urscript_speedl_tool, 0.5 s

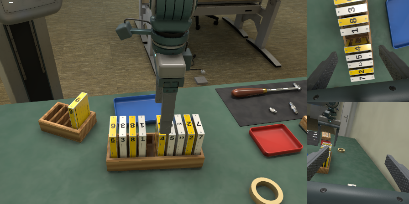R -402 229 301, 99 7 -11, -10 -13 -99, 128. L 39 390 438, 0 100 0, -8 0 100, 94. Camera 1327, 3 63 77, 100 -5 0

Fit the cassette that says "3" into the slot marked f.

speedl(in_tool([0.000, 0.000, 0.000, 0.00, 0.00, 0.00]), a=5) # right
rq_move(0) # right
speedl(in_tool([0.149, 0.001, 0.016, 0.00, 0.00, 0.00]), a=5) # left
rq_move(68) # left
